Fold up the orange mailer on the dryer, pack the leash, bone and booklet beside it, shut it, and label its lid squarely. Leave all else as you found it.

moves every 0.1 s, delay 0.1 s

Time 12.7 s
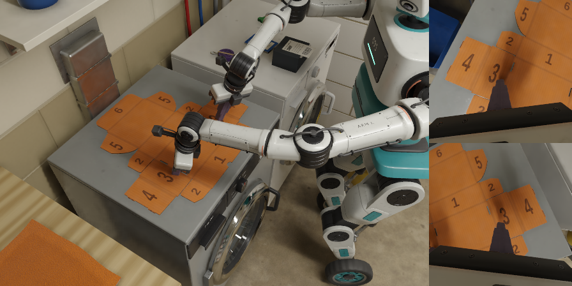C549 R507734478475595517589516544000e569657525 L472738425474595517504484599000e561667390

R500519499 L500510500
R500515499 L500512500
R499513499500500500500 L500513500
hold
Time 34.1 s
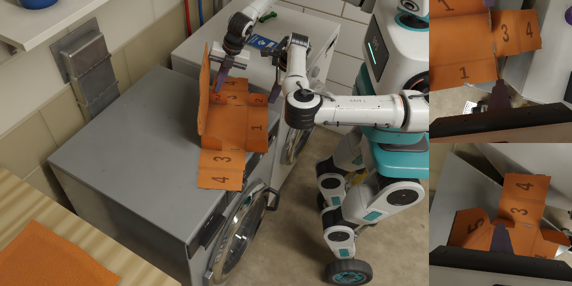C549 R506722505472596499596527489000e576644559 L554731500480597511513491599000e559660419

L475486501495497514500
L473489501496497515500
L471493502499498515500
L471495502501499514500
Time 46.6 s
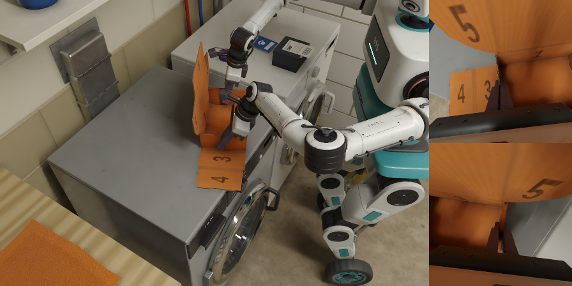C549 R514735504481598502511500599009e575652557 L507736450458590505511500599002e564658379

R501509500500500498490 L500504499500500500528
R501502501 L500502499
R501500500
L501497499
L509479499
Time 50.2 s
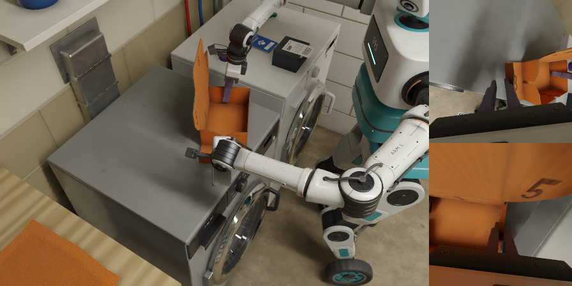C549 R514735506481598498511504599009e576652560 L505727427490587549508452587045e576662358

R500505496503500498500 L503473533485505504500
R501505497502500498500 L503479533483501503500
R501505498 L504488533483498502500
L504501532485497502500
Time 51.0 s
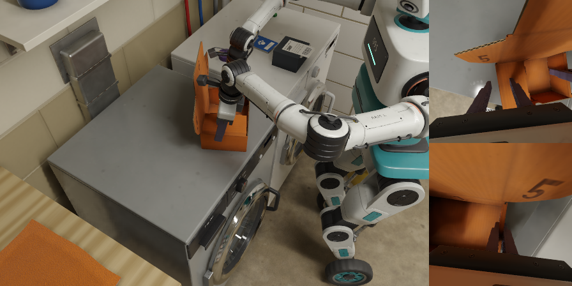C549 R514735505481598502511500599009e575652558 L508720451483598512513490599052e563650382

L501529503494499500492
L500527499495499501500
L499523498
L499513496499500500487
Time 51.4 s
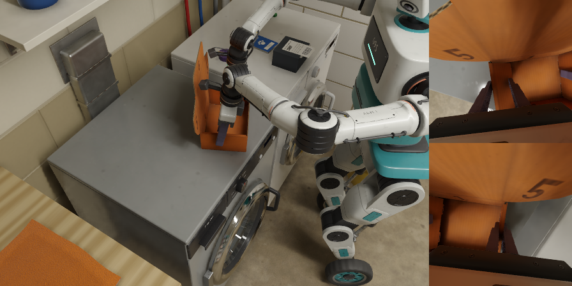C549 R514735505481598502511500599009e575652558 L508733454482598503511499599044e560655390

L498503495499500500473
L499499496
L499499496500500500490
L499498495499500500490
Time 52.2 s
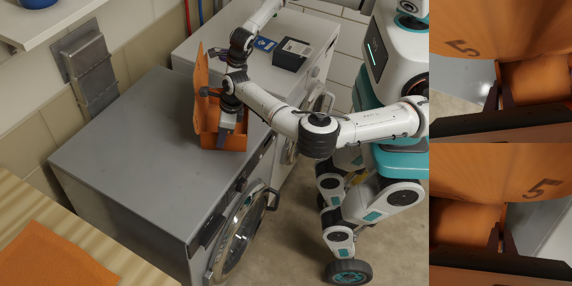C549 R514735504481598502511500599009e575652558 L508734450483598502511500599009e561654387

L499501500
L499506500501500500497
L499512500
L499516500
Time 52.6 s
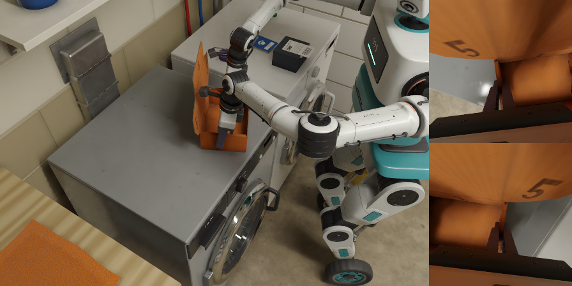C549 R514735504481598502511500599009e575652558 L508734450482598502511500599009e561655387

L499521500
L500522500
L500522500500500499505
hold
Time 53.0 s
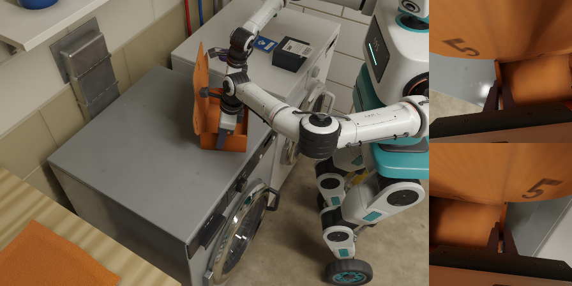C549 R514735504481598502511500599009e575652557 L508734450481598502511500599009e561655387

hold
hold
hold
hold
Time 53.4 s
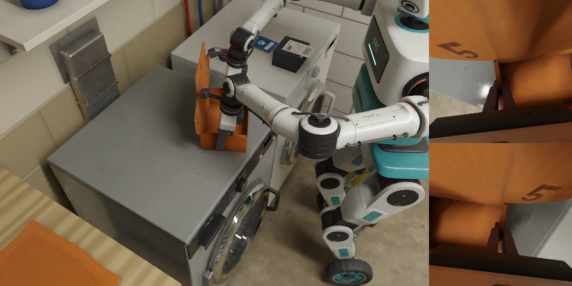C549 R514735504481598502511500599009e575652557 L507736450481598502511500599010e561656387

R501503501500500498517 L501508500500500498517
R501501501 L501502500
R501500501 L499492501
R501497501 L500492500
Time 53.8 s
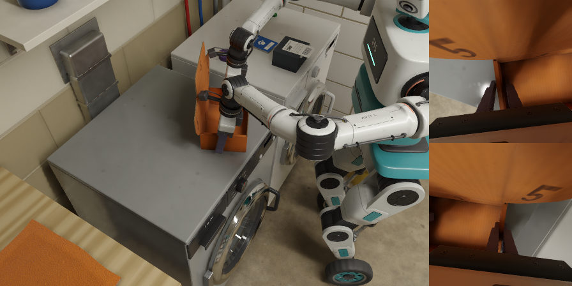C549 R514735505482598502511500599009e575652558 L507737450483599502511500599027e561656388

R500482500 L500481500
R499466500 L500465500
R501459501 L500457499
R501462502 L500461498
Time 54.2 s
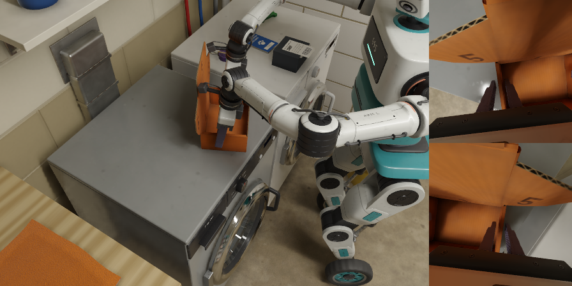C549 R514725505483598502511500599026e576646558 L507725450483598502511500599027e561650386

R500480507 L500480493
R501500511 L499500489
R501513508 L499513492e501502495
R500517503 L499517497500500500497
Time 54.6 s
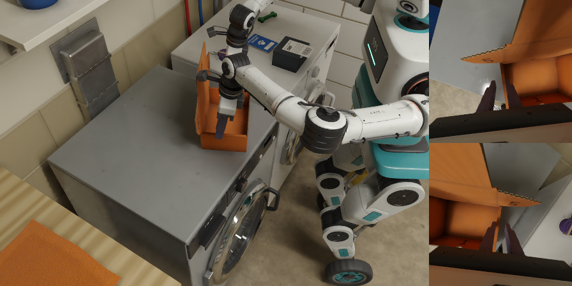C549 R514719508483599502511500599026e577645561 L507719447483598502511500599027e562648384

R500517501 L500517500
R500520501 L500520499
R500521501 L500521499
hold
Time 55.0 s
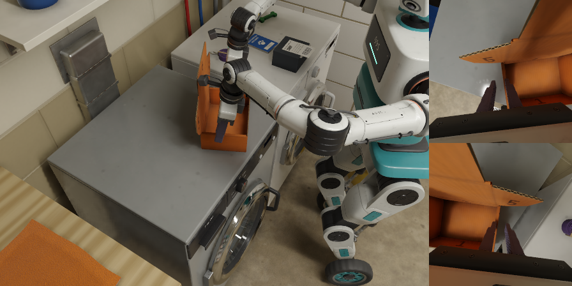C549 R514721508481598501511501599025e577645561 L507720447481598504511498599024e562648384

hold
hold
hold
R501499504501502498500 L500502496
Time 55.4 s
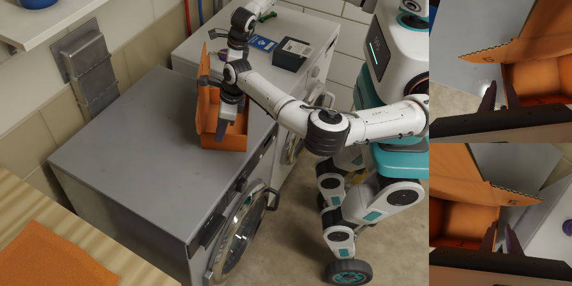C549 R514721508481598500511502599025e577646561 L507721447481598504511498599023e562649383

R502480508501507498508 L500486493497499498500
R506472520498521500500 L502475480499496500500
R514476531494535501516e518484526 L508473466500494500500
R516489537492542500500 L510484454501492499500
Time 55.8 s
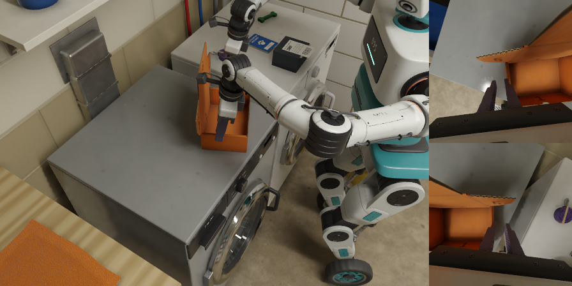C549 R518712516483598502541506591027e582640568 L509712438483599502506499600024e565644377

R513498539492544499524 L511494451501490499500
R511502539492545499500 L520496453501490498500
R509502539492545499508 L531492459501489498500
R505505539492545499500 L540489470501489499500
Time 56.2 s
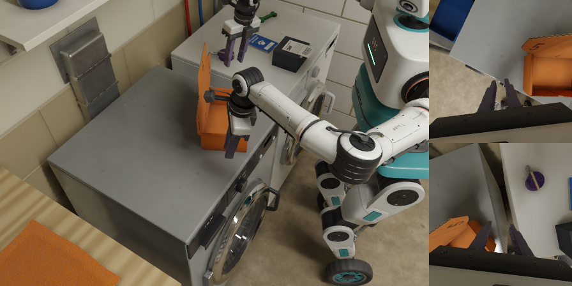C549 R523712534484599500589514543059e592641581 L518709418484599502490497599024e577644359

R501507539493544499509 L546489479501490498500e530496469
R498509540493544499500 L549488484501490498500e530495473
R497511540493545499509 L547489487501491498500
R495512539493545499500 L530493493500495498500
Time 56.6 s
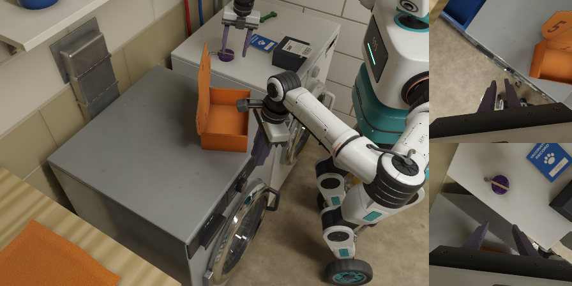C549 R522715551486599499596513474077e598644587 L538704410485599502476495597024e590643346

R493512539493544499509e506504506
R492512540494544499500
R492512540494544499508 L500501501500500499500
R493513539493544499500
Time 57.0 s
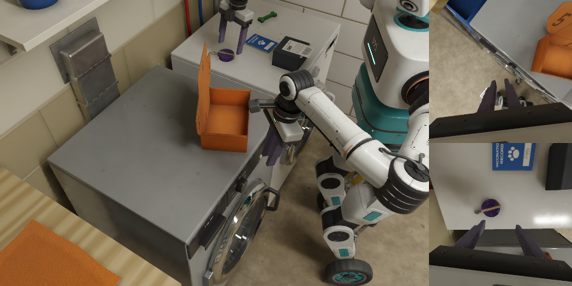C549 R519721569487599498557506418094e600647590 L541703409486599501474495596024e591643346

R493512537494541500500
R495507522497525500500
R498502507499508500500
hold
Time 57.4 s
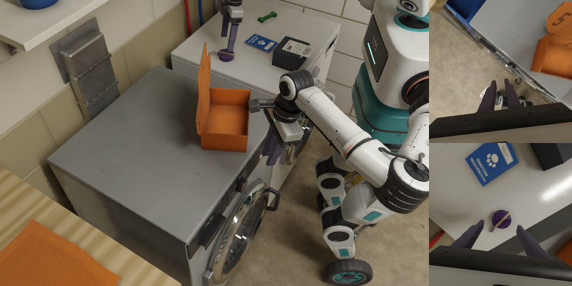C549 R517724579487599497521499402094e601649590 L541703409486599501474495596024e591643346

hold
R501513499
R501526498
R500529498
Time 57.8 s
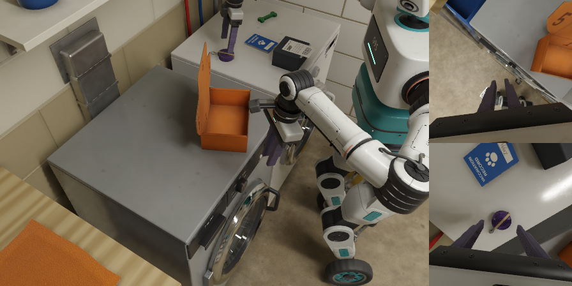C549 R518730579487599497521500402094e600651590 L541703409486599501474495596024e591643346

R499525498
R498521499
R498517500
R499510500
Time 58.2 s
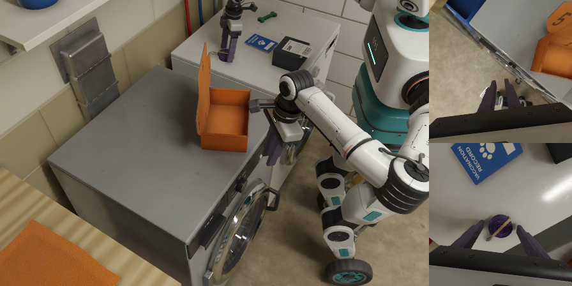C549 R517739578487599497521500402094e599655589 L541703409486599501474495596024e591643346

hold
R500500500500500500467
hold
hold
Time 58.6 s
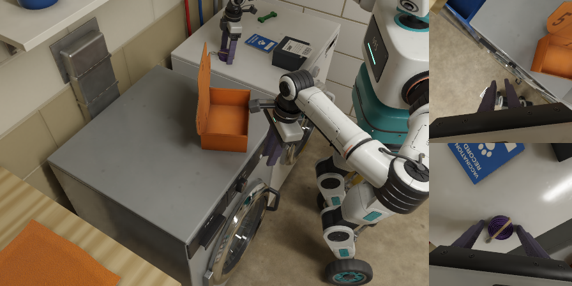C549 R517740579487599497521500402093e598655589 L541703409486599501474495596024e591643346

hold
hold
hold
hold
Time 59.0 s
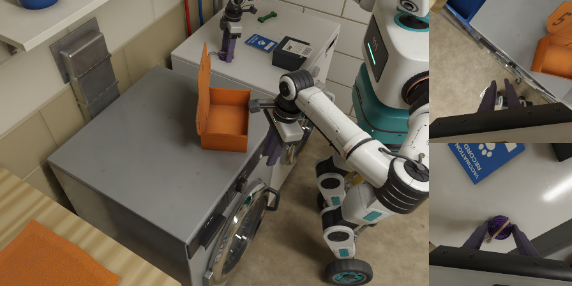C549 R517740579487599497521500402066e598655589 L541703409486599501474495596024e591643346

hold
R501482498e502488501
R502465494
R505461480
R508468464500501500500
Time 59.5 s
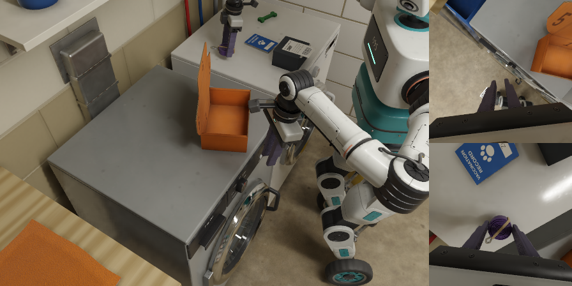C549 R518728574486599497521500402066e600649590 L541703409486599501474496596024e591643346

R509474453
R510478447
R510481444499501499500
R508484443
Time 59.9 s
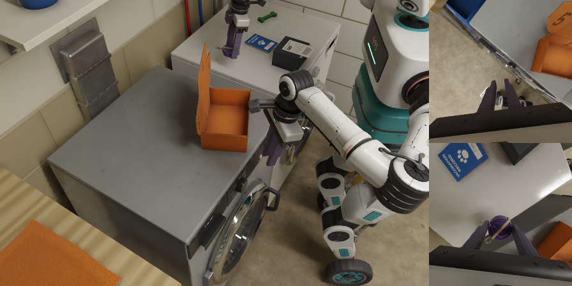C549 R522718552486599497520500402066e598644587 L541703409486599501474496596024e591643346

R505486442500501500500e481487480
R503489442500501500500e478486475
R499492442
R495496441499501500500
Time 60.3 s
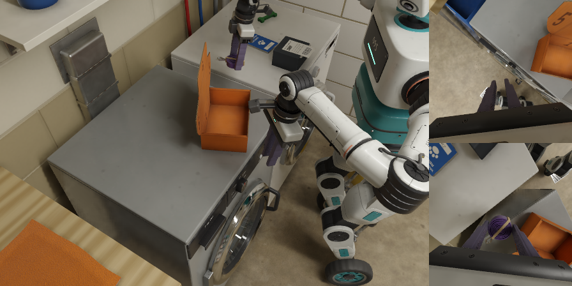C549 R523713526486599498518501402066e588639577 L541703409486599501474496596024e591643346

R493499441
R492500441500501500500
R491500441
R491500441499501501500
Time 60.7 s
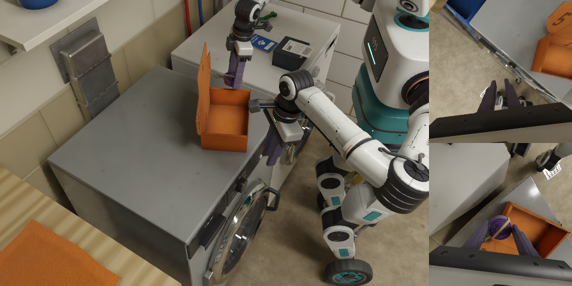C549 R520713499487599498517501401066e577638557 L541703409486599501474496596024e591643346

R491500442499501501500e484498450
R491501443e487501448
R491508448
R493518458500501501500
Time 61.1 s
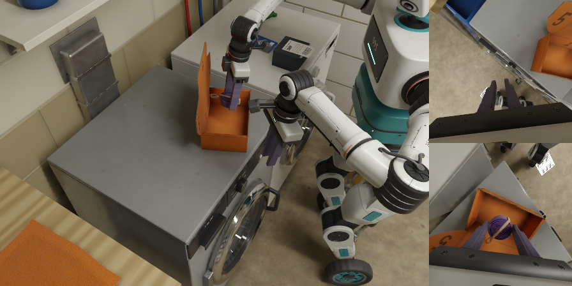C549 R516714474487599498516500401066e571640534 L541703409486599501474496596024e591643346

R496527477
R498534493
R499538501 L500500500
R500536501
